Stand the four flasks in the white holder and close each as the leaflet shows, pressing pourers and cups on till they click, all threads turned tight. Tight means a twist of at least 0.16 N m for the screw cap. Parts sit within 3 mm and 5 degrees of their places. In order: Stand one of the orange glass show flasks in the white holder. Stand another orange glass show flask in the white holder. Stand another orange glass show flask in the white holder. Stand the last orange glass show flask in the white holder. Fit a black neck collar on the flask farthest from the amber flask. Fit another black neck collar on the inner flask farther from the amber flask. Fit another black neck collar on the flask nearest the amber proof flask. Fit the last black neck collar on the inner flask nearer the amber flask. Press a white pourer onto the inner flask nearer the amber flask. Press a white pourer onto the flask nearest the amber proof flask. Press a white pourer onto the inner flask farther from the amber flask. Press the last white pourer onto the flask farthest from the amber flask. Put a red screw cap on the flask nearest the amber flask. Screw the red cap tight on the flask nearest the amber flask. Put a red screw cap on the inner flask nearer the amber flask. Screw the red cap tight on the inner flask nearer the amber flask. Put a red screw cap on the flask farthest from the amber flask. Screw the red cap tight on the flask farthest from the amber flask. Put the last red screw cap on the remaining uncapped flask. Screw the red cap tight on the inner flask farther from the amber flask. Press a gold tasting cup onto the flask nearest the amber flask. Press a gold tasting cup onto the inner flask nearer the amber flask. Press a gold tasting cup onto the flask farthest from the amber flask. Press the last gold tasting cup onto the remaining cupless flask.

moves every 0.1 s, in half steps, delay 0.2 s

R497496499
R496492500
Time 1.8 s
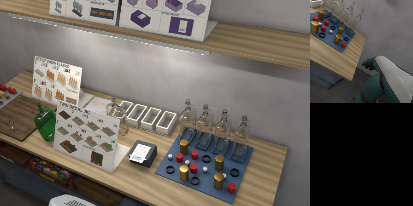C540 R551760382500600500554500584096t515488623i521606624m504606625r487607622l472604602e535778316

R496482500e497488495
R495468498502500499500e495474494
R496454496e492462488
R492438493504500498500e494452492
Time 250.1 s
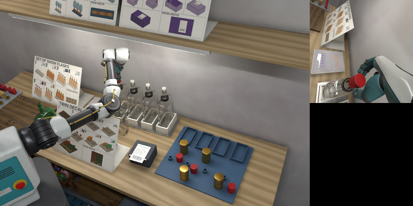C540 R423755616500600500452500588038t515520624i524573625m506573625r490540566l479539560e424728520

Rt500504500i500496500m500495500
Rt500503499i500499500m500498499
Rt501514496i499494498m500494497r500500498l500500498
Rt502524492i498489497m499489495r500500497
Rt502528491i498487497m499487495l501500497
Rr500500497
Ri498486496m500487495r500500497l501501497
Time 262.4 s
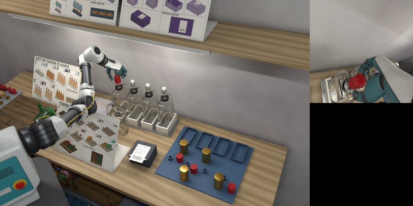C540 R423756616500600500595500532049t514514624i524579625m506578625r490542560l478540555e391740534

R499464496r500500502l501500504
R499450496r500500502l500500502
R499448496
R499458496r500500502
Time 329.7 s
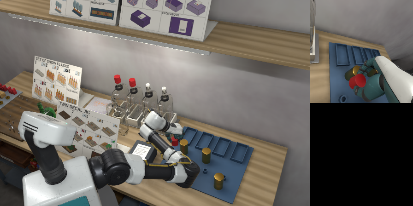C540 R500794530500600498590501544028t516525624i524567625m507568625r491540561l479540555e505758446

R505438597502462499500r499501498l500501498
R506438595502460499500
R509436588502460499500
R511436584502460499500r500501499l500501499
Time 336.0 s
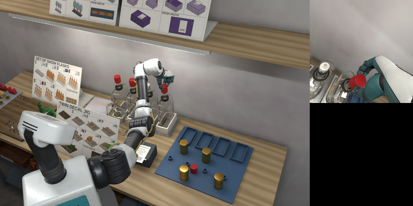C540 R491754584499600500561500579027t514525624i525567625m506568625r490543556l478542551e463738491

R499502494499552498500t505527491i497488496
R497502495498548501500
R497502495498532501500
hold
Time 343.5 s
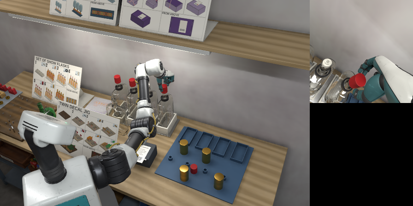C540 R491754584500600499538501592043t515518624i524576625m507576625r490541565l478540558e467739489

R499496498501420502500
R499494498501434502500l501499501
R498494497501460502500
hold
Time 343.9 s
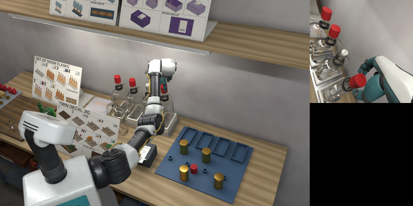C540 R491754584501600499476501597043t515518624i524576625m507576625r490540566l478540559e475732489

hold
hold
R499496494t500505500i500495500m500495500
hold
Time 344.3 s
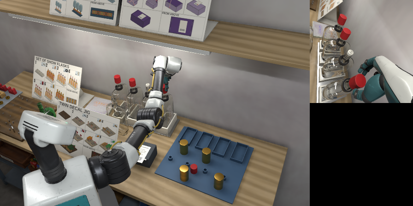C540 R491754584500600500459500591043t515518624i524576625m507576625r490540566l479539560e474726491

Rt500505500i500495500m500495500
Rt500504500i500495500m500495500
Rt500504500m500495500
Rt500499500i500501500m500495500
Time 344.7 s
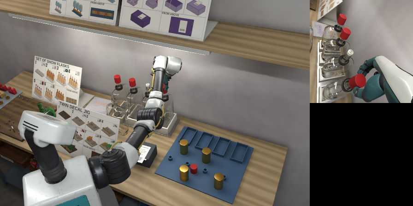C540 R491754584500600500460500591032t515523624i524570625m506570625r490540566l479539560e474726491

Rt501507498i500497499m500497498r500500499l500500499
Rt502518495i499491498m499493497r500500497l500500498
Rt502521495i499490498m499492497l501500497
Rt501517496i499492498r500500497
Rt502519495i499491498m500491497r500500497l501501497
Ri498490498r500500497
Rt502520494i498490497r500500497l500500498
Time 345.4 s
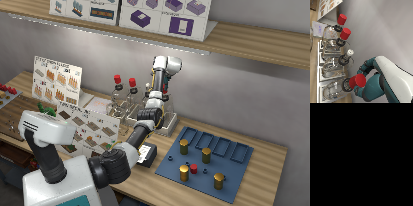C540 R491754584500600500460500591028t515525624i524569625m506568625r490540563l479539557e474726491

R499500494m500490496r500500497l500500498
R499502494500508500500t502521494i499489497l500500498
R500500496500536500500t502522493r500501497l500501498
R498500497500566500500t503525492i498487497m500488496l500501498
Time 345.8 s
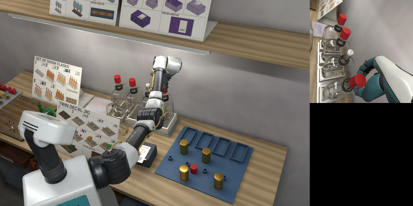C540 R491754584500600500459500591028t515525624i524568625m506568625r490540560l479539554e474726491

R497502495500584500500t503526491i498487496m499488495
R497502495500594500500r499501499l500501499
R498502497500596500500
R496500498499598498500
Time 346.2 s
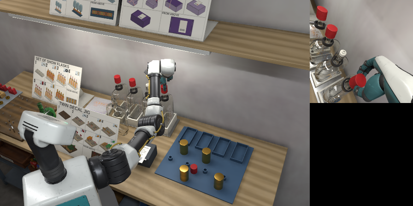C540 R491754584500600500496500600027t515526624i524568625m506568625r490541557l479540552e474736488

R496500498499598498500r500502499
R496502498499598498500
R498500497499582498500
R498500497499564498500
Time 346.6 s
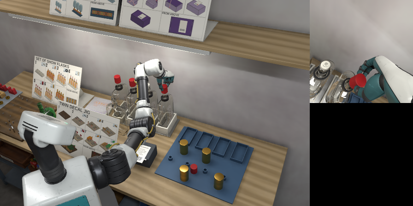C540 R491754584499600500559500581027t515526624i524568625m505568625r490542556l478541551e463738491

R500500496499552498500
R500500496500548500500
R499500494500536500500
hold
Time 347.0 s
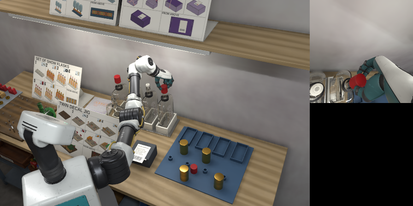C540 R491755584500600500591500541027t515526624i524568625m505568625r490543556l478541551e452724497

R497500495
hold
hold
R499496494t502519495i498491498m501491497
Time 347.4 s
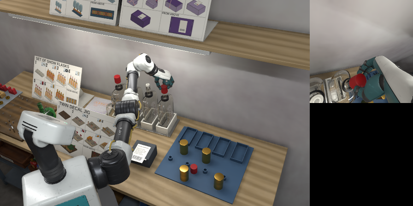C540 R491755584500600500595500530027t515526624i524568625m505568625r490543556l478541551e450719498

R499494494t501505499i499497499m500497499
Rt500499500i500501500m500501500
R499494494500498500500t500497500i500503500m499503500
R499496494500484500500t500495500i500505500m500505500
R499496494502466499500t500494500i500507500m500507500r500500503l501498503
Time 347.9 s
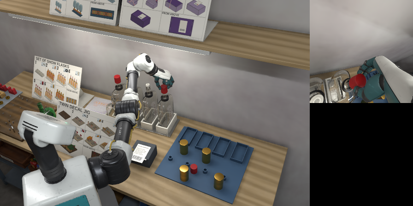C540 R491754584500600500595501530030t515524624i524569625m506568625r490543556l478541551e450719498

R499496494502456499500i500504500m501505500r500498506l500498505
R499494494500454500500t500498500r500496505
R498494497500442500500r500498505
R498496497500422500500r500501503l501500502
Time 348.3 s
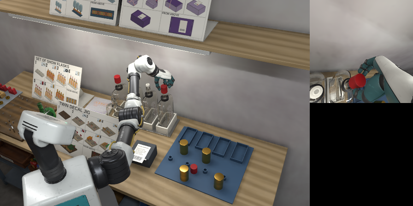C540 R491755584500600500588500547042t515518624i524576625m506575625r490543559l479540554e454730495

R498496497500408500500r500501503
R500496496500404500500r500500502l501500502
R501494497501404502500l500500502
R498496497501404502500r500499501
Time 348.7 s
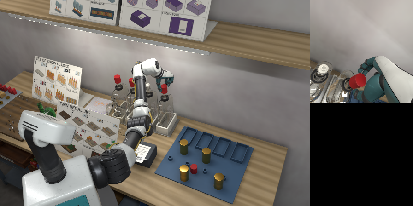C540 R491755584500600499554500584043t515517624i524575625m506576625r490541564l479539557e464739491

R498494497501410502500
R498494497501416502500r500500501
R499494498501430502500
R498496497501456502500
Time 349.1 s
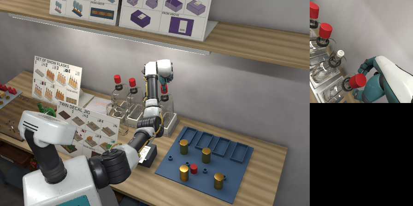C540 R491754584501600500484501599043t515517624i524576625m506576625r490540566l478539559e475733489

hold
hold
hold
Rt500505500i500496500m500496500
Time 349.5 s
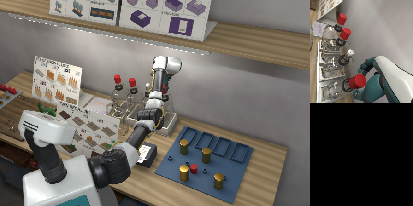C540 R491754584500600500459500591043t515517624i524576625m506576625r490540566l478539559e474727491

hold
Ri500496500m500496500
Rt500504500i500496500m500496500
Ri500496500m500496500
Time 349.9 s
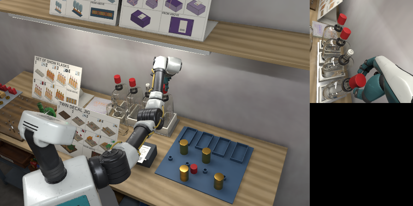C540 R491754584500600500460500591035t515522624i524572625m506572625r490540566l478539559e475727491

Rt500503500i500496500m500496500
Rt501500500i499500500m500501500
Rt501511498i499496499m500496499r500500498l501500499
Rt502522494i498491498m500491497r500500497l501500497
Rt503527491i498487496m499487495
Rr500500497l501500497
Rt502526491i499485496m500486495r500500497
Rl500500498
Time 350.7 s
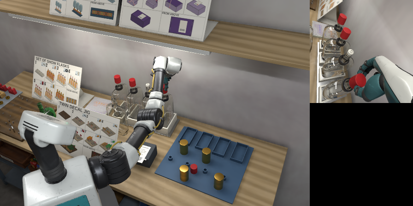C540 R491754584500600500460500591028t515526624i523569625m506569625r490540563l479539557e475727491

R500498496r500500497l500500498
R499500494500508500500l500500498
R497500495500536500500
R497500495500564500500i497487496r500501498l500501498
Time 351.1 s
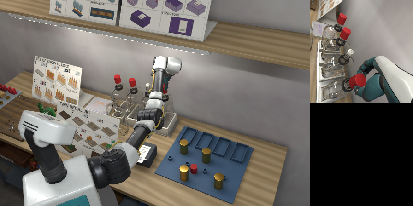C540 R491755584500600500460500591027t515526624i525568625m507568625r490540560l479539554e475727491

R497502495500584500500
R498502497500594500500
R496502498500598500500t505526491r499501498l500501499
R496500498500598500500
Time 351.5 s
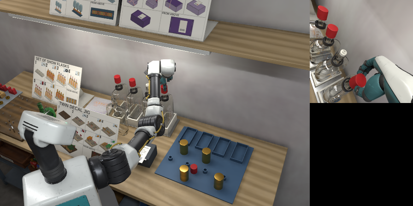C540 R491755584500600500495500600027t514526624i524568625m507568625r491541558l479540552e474736488

R498502497500598500500
R498502497499596498500r500502499l500501500
R498500497499582498500
R498500497499564498500
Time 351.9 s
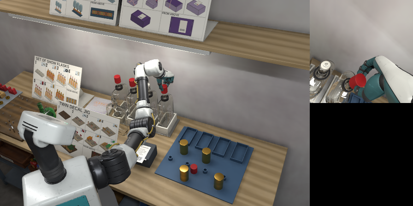C540 R491755584499600501559500581027t515526624i524568625m507568625r490542556l478541551e463739491

R500500496499552498500
R500500496500548500500
R497500495500534500500
R497500495500518500500
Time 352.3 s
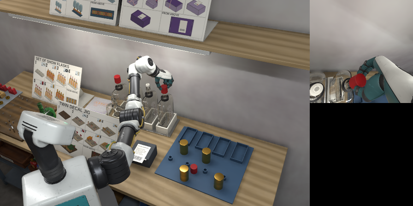C540 R491755584500600500590500544027t515526624i524568625m507568625r490543556l478542551e453728496

hold
hold
Rt504526492m499488496
R497498495t502513497i499494499m499494498
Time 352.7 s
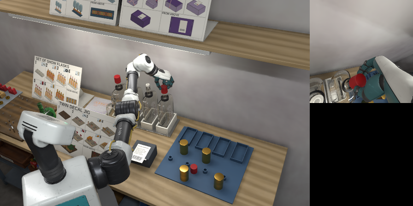C540 R491755584500600500596500529027t515526624i524568625m507568625r490543556l478542551e450719498

R497496495t500499500i500501500m501500500
R497494495t500498500i500502500m501502500
R500494496500496500500t500496500i500504500m501504500
R500496496500482500500t500494500i500507500m500507500r500498502l500499502
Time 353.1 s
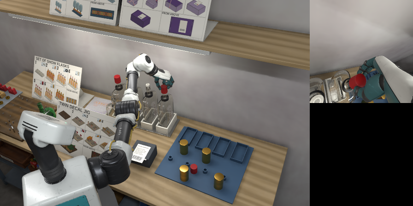C540 R491755584500600500596500529030t514524624i524569625m507569625r490543556l478542551e450719498

R499496494500466500500t501494500m499507500r500499504l501498503
R499496494500458500500t501497500i500503500m499504500r500498507l501498506
R499494494500456500500l500499503
R497496495500440500500m500499500r500500504l500500502
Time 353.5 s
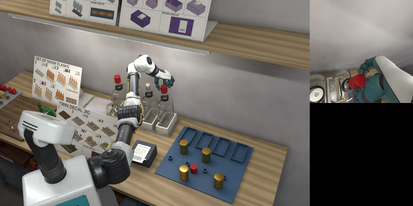C540 R491755584500600500590500544043t515518624i524576625m506576625r490542559l478540553e452726496

R498496497500422500500r500500502l500500502
R500496496500408500500r500500502
R500494496501404502500
R500494496501402502500r500500502l500500501
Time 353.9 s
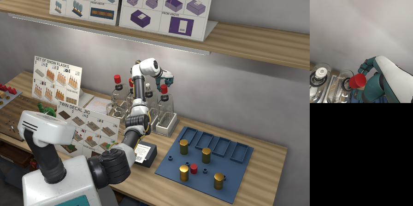C540 R491755584500600499562500579043t515518624i524576625m506576625r490541564l478540557e460737492

R499494498501402502500r500499501l501500501
R499494498501408502500
R498494497501416502500l501500501
R498496497501430502500
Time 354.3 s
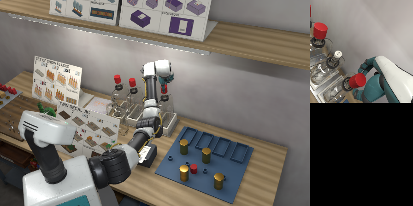C540 R491755584501600499499501600043t515518624i524576625m506576625r490540566l479540559e473738488

R498496497501458502500
hold
hold
hold
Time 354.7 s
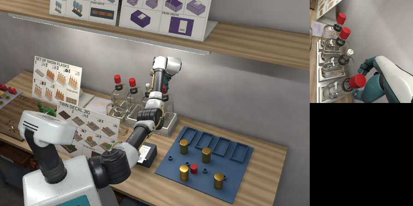C540 R491755584500600500460500592043t515518624i524576625m506575625r490540566l479540559e474727491

Rt500505500i500496500m500496500
R497496495
Ri500496500m500496500
Rt500503500i500496500m500496500
Rt500503500i500496500m500496500
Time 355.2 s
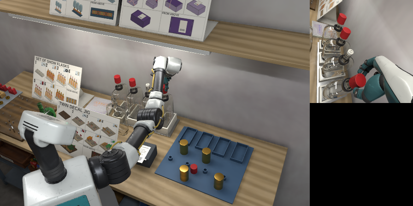C540 R491755584500600500460500592035t515522624i524572625m506572625r490540566l479540559e474727491

Rt500503500i500496500m500496500
Rt500499500i500496500m500501500
Rt500507499i499497500m500497499
Rt501518495i498493498m500492497r500500497l500500498
Rt502524493i498491497m500489496
Rt501519495i499492497m500491497r500500497l500500497
Rt501519495i499490498m500490497r500500497
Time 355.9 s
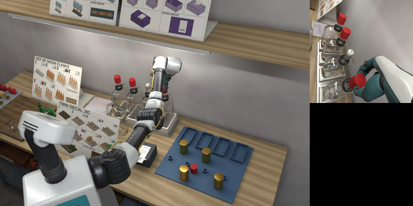C540 R491755584500600500460500592028t515525624i524568625m506569625r490540563l479540557e474727491

Ri499490498r500500497l501501498
R498498497t501520495m500489497r500500497l501501498
R498500497500510500500t501521494r500500497l500501498
R497502495500538500500i498490497l500500498
R497502495500566500500t502525493i498489497m499488496r500501498l500500498
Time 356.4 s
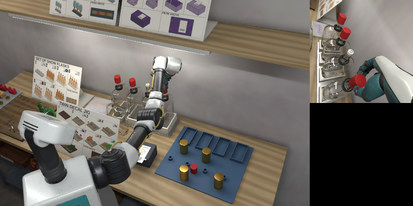C540 R491755584500600500460500592028t515525624i524568625m506568625r490540560l479540555e474727491

R500502496500586500500t504527491i498487496m499487495r500501498l500501498
R498502497500594500500m499486495
R498502497500598500500r499501499l500501498
R496502498500598500500
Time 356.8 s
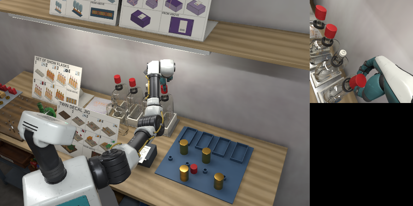C540 R491755584500600500506500600027t514525624i524567625m506568625r490541557l478541552e472738488

R498502497499598498500
R498502497499596498500r500502499
R497500495499580498500
R497500495499560498500
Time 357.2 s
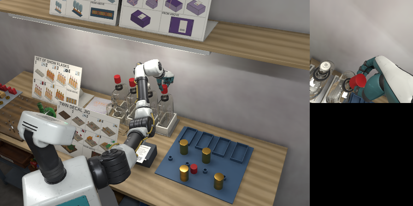C540 R491755584499600500560500580027t515525624i524567625m506568625r490541557l478542551e463738491

R500502496499550498500
R500502496499546498500
R497500495500534500500
R497500495500518500500
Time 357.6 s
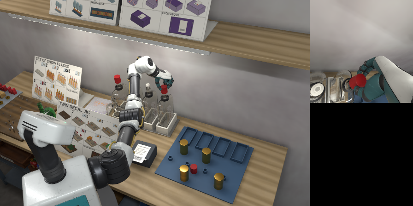C540 R491755584500600500590500544027t515525624i524567625m506568625r490543556l478542551e453728496

hold
hold
Rm500487495
R499498494t502513497i499494499m500494498
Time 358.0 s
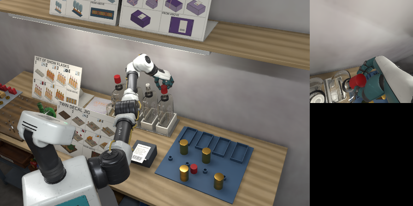C540 R490755584500600500595500530027t515525624i524567625m506568625r490543556l478542551e450719498

R499496494t500499500i500501500m500500501
Rt500498500i500502500m500502500
R499496494500498500500t500496500i500504500m500504500
R499496494500484500500t500494500i500507500m500507499r500498502l500499502
R499496494500468500500t500494500r500499504l500499503
R499494494500458500500t500497500r500497505l501498506
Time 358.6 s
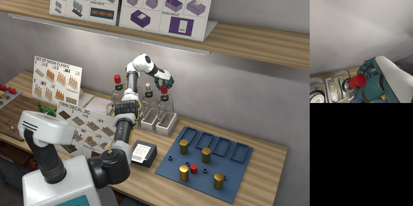C540 R491755584500600500595500530033t514522624i524570625m506570625r490543556l478542551e450719498

R499494494500454500500i499501500r500499506l500499503
R498494497500444500500r500500504
R498496497500424500500t501500500r500501503l500500502
R498496497501408502500r500500502
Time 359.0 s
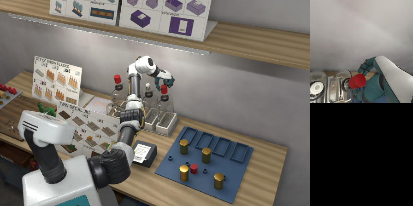C540 R491755584500600500584500553043t514517624i524575625m506576625r490540561l478540556e455732495

R500496496501404502500r500500502
R501494497501406502500l500500502
R499494498501404502500r500500501
R498494497501408502500
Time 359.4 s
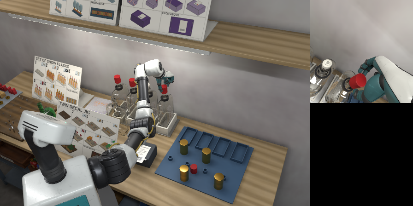C540 R490755584500600499541501591043t515517624i523575625m506576625r490541565l478540557e467739490

R498494497501414502500l501500501
R498494497501426502500
R498496497501456502500l501499501
R497496495501482502500
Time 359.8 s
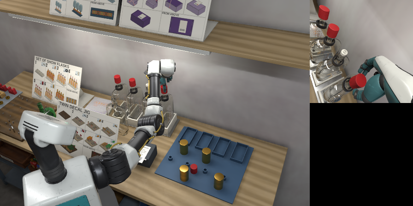C540 R491755584501600499479501598043t515517624i523575625m506576625r490541566l478540559e475733489

R499496494
hold
Rt500501500i500499500
Rt500505500i500495500m501496500
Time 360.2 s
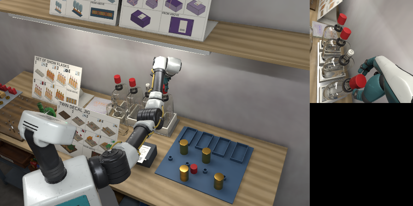C540 R490755584500600500460500592043t515517624i523575625m506576625r490541566l479539560e474727491

hold
Rt500504500i500495500m500496500
Rt500503500i500495500m500496500
Rt500503500i500495500m500496500
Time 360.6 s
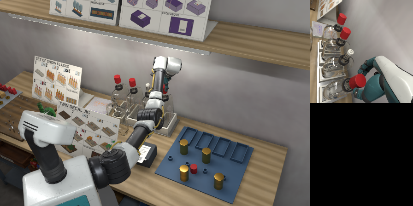C540 R491755584500600500460500592035t515521624i523571625m507573625r490541566l479539560e474727491

Rt500504500i501500500m500496501
Rt500499500i500501500m500496501
Rt500506499i500495499m500498499l500500499
Rt501517496i499490498m500493497r500500497l500500498
Rt502521494i499489497m500492496l501500497
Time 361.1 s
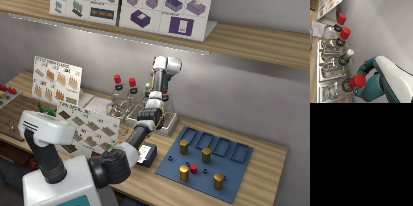C540 R491755584500600500460500592030t515523624i524568625m506569625r490541566l479539559e474727491

Rr500500497
Rt501520495i498489497m499491497r500500497l501500497
R500498496m499490497r500500497
R500500496t501521494i498488497r500500497l500500498
R499502494502520499500r500500497l500500498
